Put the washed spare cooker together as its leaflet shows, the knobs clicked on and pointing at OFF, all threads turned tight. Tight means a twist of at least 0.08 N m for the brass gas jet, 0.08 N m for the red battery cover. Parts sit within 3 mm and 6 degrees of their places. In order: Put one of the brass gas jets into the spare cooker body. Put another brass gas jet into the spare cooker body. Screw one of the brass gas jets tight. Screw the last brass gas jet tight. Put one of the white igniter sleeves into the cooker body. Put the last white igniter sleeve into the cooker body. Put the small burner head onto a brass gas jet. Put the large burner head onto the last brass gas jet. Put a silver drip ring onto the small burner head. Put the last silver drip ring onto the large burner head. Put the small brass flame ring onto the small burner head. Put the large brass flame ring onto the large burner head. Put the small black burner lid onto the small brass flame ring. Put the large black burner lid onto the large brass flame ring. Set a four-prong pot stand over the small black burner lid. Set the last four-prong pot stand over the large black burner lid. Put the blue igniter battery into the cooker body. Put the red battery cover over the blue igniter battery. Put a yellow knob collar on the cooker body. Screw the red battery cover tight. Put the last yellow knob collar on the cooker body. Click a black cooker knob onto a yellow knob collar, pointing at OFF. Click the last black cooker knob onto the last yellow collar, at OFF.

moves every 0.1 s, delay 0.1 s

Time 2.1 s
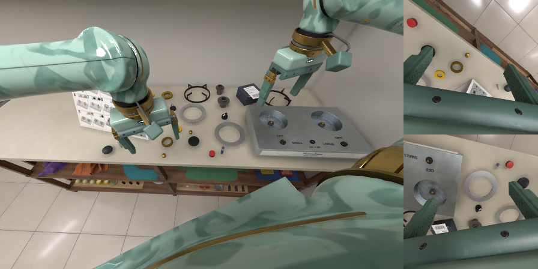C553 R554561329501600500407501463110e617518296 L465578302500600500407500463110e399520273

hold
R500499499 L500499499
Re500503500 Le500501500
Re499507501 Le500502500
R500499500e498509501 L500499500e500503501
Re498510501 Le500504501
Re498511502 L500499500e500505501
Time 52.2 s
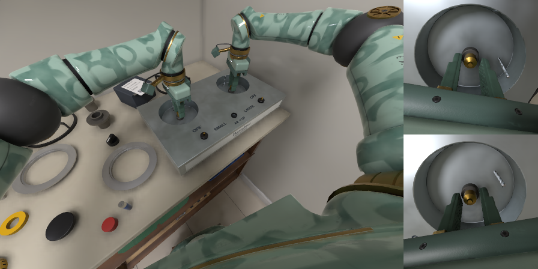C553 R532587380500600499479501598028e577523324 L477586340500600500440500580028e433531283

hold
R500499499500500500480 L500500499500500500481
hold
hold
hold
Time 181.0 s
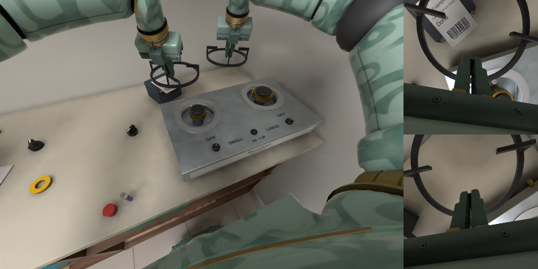C553 R527560400503593536600500491005e573515324 L471559361505593537599500487005e431509278

R499496504
hold
R500498499501500500500
L500498499
R500498499
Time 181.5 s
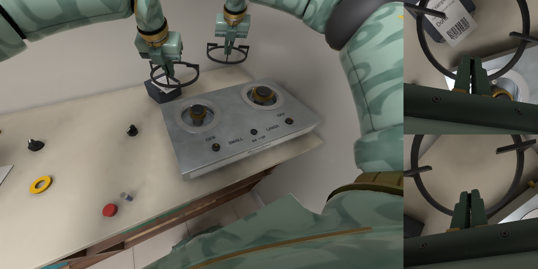C553 R526560402505593536599500486005e568515325 L471559361505593537599500487005e431509278

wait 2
B498502498
B492508491
B484517482
R500495496502500500500 B476526472
B470534463
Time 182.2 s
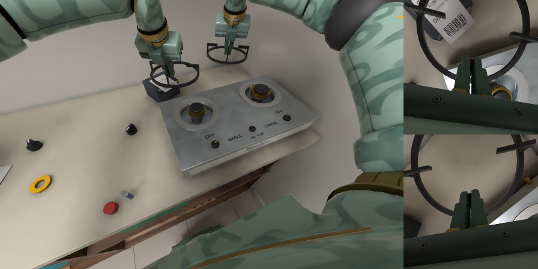C553 R526560402505593536599500486005e568515322 L471560361505593537599500487005e431509277

B466540458
B463542457
B463542456
B464540458
B467536462
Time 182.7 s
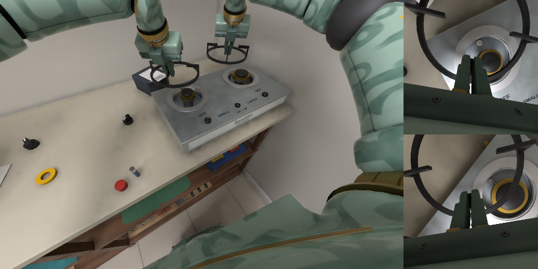C553 R526559402505593537599500486005e568515325 L471559361505593537599500487005e431509279

B472530468
B479522476
B488513486
hold
hold
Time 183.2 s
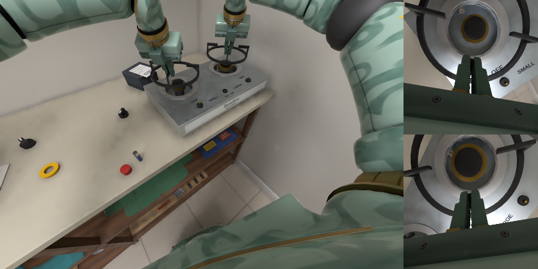C553 R526559402505593537599500486005e568515326 L471559361505593537599500487005e431509279

hold
hold
hold
hold
hold
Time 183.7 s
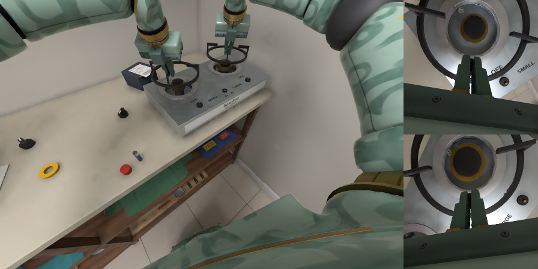C553 R526559402505593537599500486005e568515325 L471559361505593537599500487005e431509279

hold
hold
R501509502 L501510501
R502522505 L501522505501500499500
R502527506 L501527506
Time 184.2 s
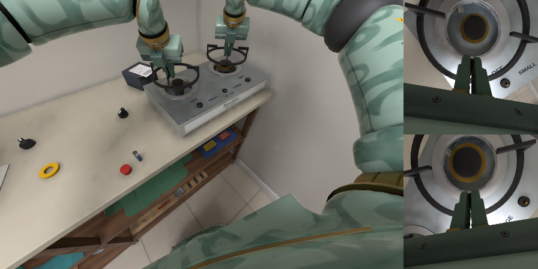C553 R526561403505593537599500486005e568516325 L471561361505593537599500487005e431510279

R501524503 L500524503501500498500
R500516500 L501516500
R500509499 L500510499
R500506499 L500507499
R500506499 L500506499
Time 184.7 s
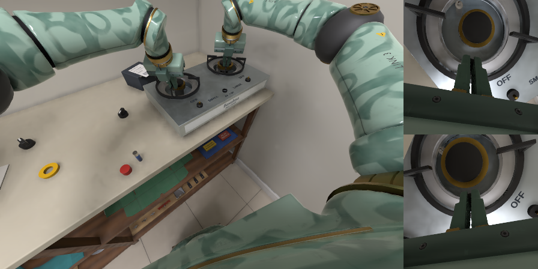C553 R527573404505593537599500486005e568522326 L471573363507593537599498487005e430517281

R500503499 L500503499
hold
hold
hold
R500500499499500501515 L500499499499500500515
hold
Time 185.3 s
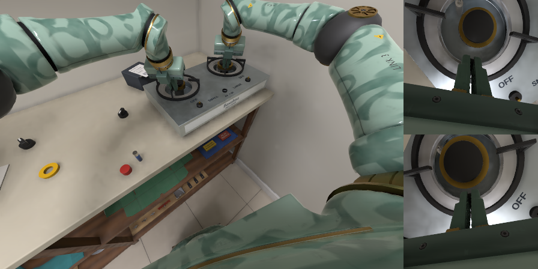C553 R527575405505592538599500487005e569523327 L471575363507592538599498487005e430518281

hold
hold
R500493499 L501493499
R500482499 L501482499
R497476493500499500500 L493474496501497500500
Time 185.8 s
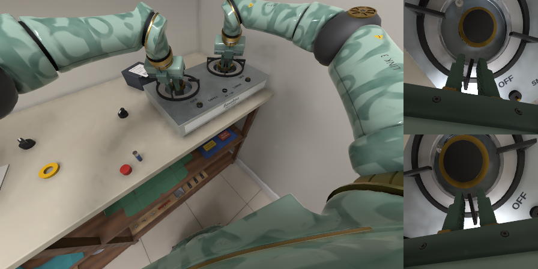C553 R527574404505593537599500487020e569523326 L471574363507593537599498487020e430518281

R490477484500497500500 L480474491501493500500
R481483473500494499512 L466477487500488500500
R472489463501491499500 L456482483500484500500
R468493457501490500500 L451486481500482501500
R468495455500489500500 L451489480500481501500
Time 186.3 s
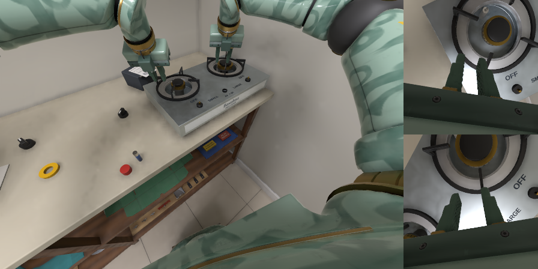C553 R519565394502592538600500495032e572517325 L459562358501592539600498503020e420509276

R467496454499487500500 L454490481500480501500
R466498454499486500500 L455492482500480501500
R466500454500486500500 L456493482500480501500
R466500454500486500500 L457493482500480501500
R466500454500485501500 L458494482500480501500
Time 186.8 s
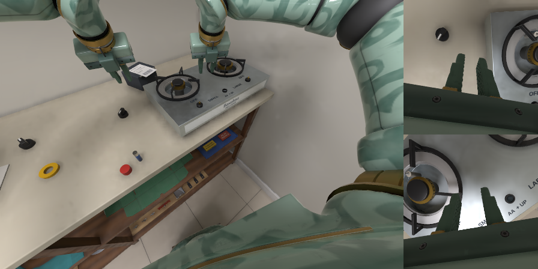C553 R501563371493592538598500518032e572514324 L434557349486592537593499538020e405502266

R467501454500485501500 L459494482500480501500
R466503454500485500500 L459494482500480501500
R466503454500485500500 L457494482499480501500
R466503454500485500500 L456494481499480500500
R466504454500485500500 L455494480500480501500
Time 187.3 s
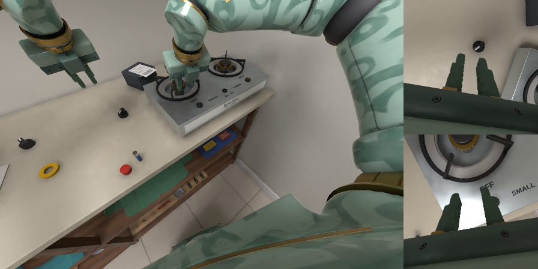C553 R484564349484592537591499541032e564513325 L414555341474592531575499566020e397498258

R467505454499485501500 L452494479500481501500
R467505454499486501500 L450493478500481501500
R467506454500487500500 L454494480500484501500
R467508454500487500500e464498496 L463495484500488501500
R468509455500488501500 L476497489500493501500
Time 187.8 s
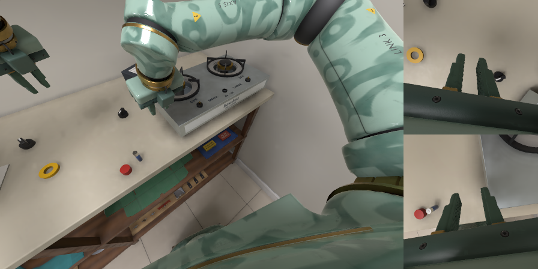C553 R464567323474592531576499565032e548513325 L386552329464591519545499589020e389497248

R469512457500489501500
R473514463500491501500 L499499499
R481516473500493501500 L501499500499500500500
R489513484
L501500500500500500500
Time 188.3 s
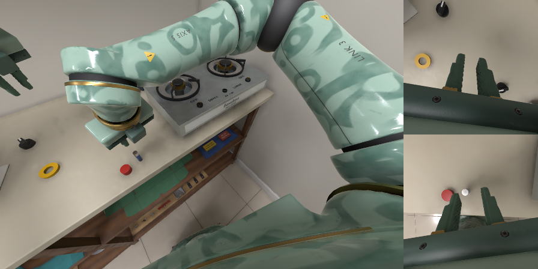C553 R449574303468591526563499578032e530515322 L380551326463591516540500592020e387497247

R500501498
R501500500500499500500 L500499499
hold
hold
hold
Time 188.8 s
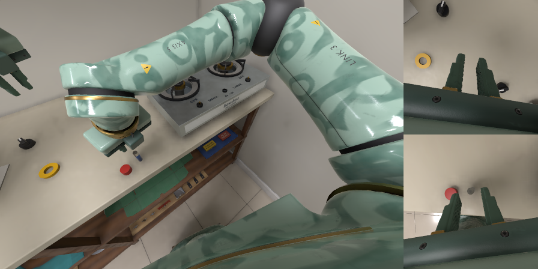C553 R448576301468591525561500579032e528516322 L380551326463591516540500592020e387497246

R496508500
R493518502
R493525502
R495526501
R498522500
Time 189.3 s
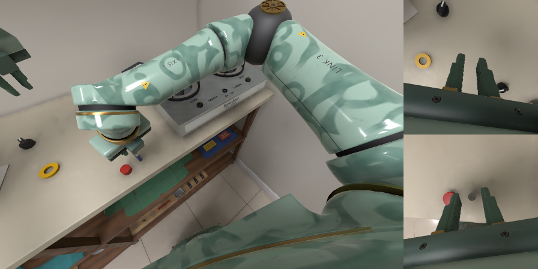C553 R446583302468591525561500579032e526520322 L380551326463591516540500592020e387497246

R500514499
R501507499
hold
hold
R500499500499501500468
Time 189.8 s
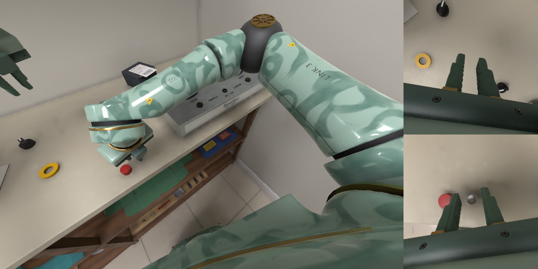C553 R445590302468591525561500579032e525525322 L380551326463591516540500592020e387497246

hold
R501499500500500500500
hold
hold
R500500499
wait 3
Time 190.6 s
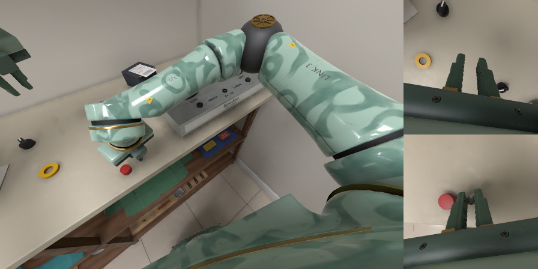C553 R445590302468591525561500579013e525525322 L380551326463591516540500592020e387497246

R501487500
R502473502500499500500
R509463507500497500500
R517460513500495500500
R525462521500494500500
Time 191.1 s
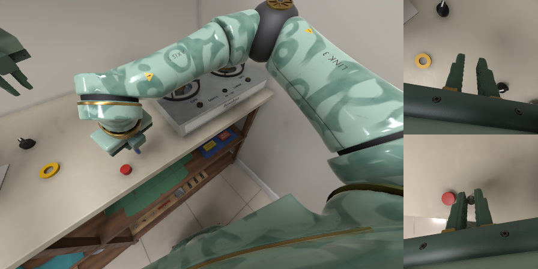C553 R448578304467591524559500581013e529519323 L380551326463591516540500592020e387497247

R531468526500494500500
R534474529500494500500
R536479530500493499500
R537483532500492499500
R538487532500492500500
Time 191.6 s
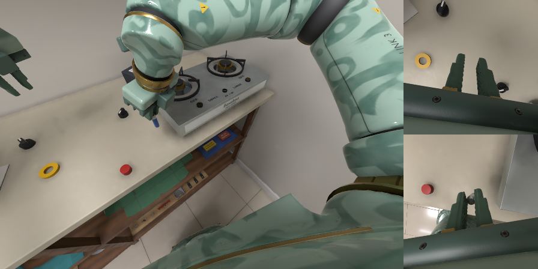C553 R465563318464591520549500587013e552513326 L380551326463591516540500592020e387497246

R539489533500493500500
R539491533500493500500
R539493533500492499500
R539495533500492499500
R539496533500492500500
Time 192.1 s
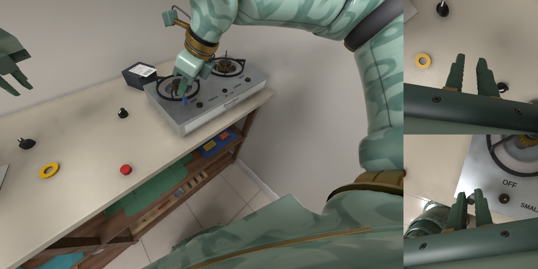C553 R486558336462591515536500593013e577515323 L380551326463591516540500592020e387497246

R539498533500493500500
R539500533500493500500
R539502533500493500500
R539503533500493500500
R538505533500494500500
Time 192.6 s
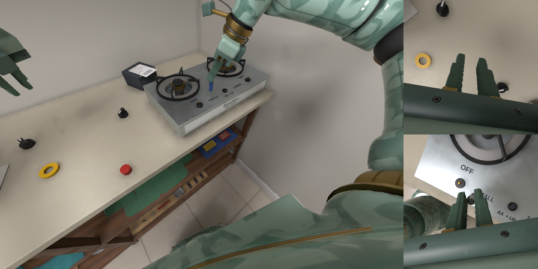C553 R507559354460591509523501597013e592520318 L380551326463591516540500592020e387497246

R536509532501495500500
R532513528501495500500
R523514520
R513513511500498499500e502502499
R506508504e501499499
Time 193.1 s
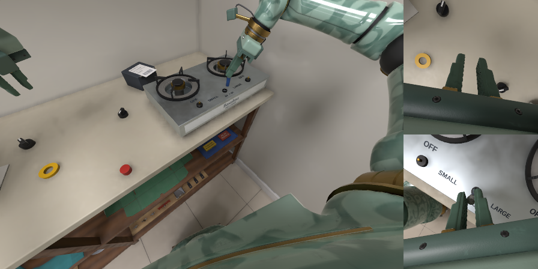C553 R523565368459591506515501599013e597524315 L380551326463591516540500592020e387497246

hold
hold
hold
hold
hold
R498500499
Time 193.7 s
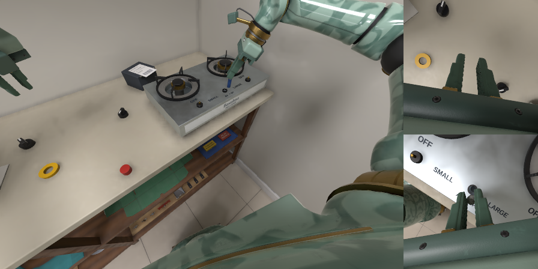C553 R524566369460591505514500599013e598523315 L380551326463591516540500592020e387497246

R496502500
R495503500
R495502500
R495502500
R495502500
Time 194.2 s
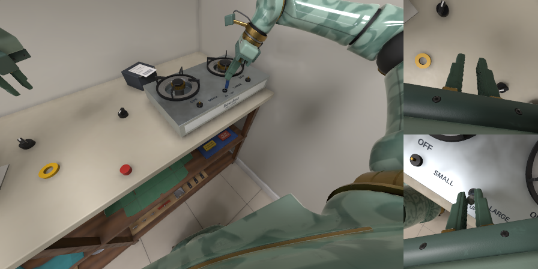C553 R522567369460592505514500599013e596524316 L380551326463591516540500592020e387497246

R496503500
R499504500
R500505500
R501505499
R500505499
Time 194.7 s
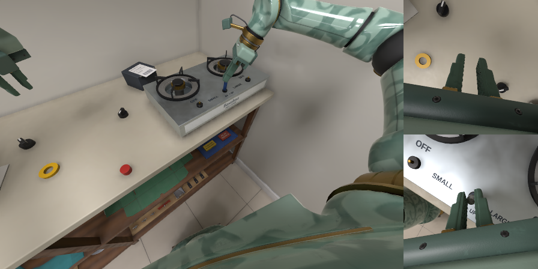C553 R521570369460591505514500599013e595525316 L380551326463591516540500592020e387497246

R500506499
R500509500
R500500500500500500500
hold
hold
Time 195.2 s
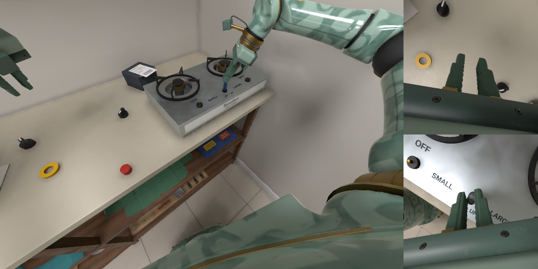C553 R521570369459591506514499599013e596525317 L380551327463591516540500592020e387497247

hold
hold
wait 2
R500502499499500500500
R501504499
R501506499
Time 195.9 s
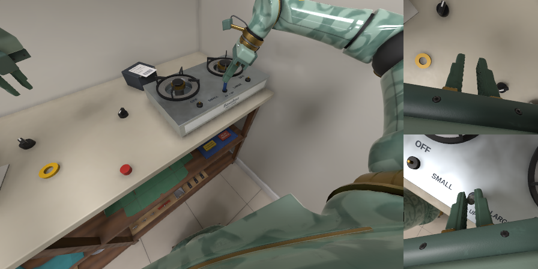C553 R521570369459591506514500599013e596525316 L380551326463591516540500592020e387497247

R501509499499500499500
R501511499
R500500500500500500500
hold
hold
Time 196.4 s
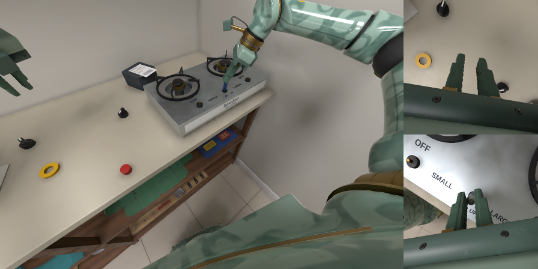C553 R521570369459591506514499599013e596525316 L380551326463591516540500592020e387497246

hold
hold
hold
R500500499499500499500
R500501499
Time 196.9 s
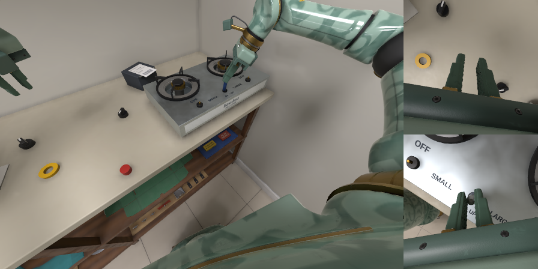C553 R521570369459591506514500599013e596525316 L380551326463591516540500592020e387497246

R500503499
R500504500
hold
hold
hold
R501504500
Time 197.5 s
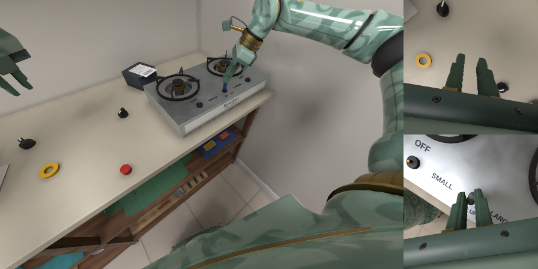C553 R521570369460591506514500599013e596525317 L380551326463591516540500592020e387497247

R501503499
R500503499
hold
R499504499
hold
R499503500
hold
R500503501
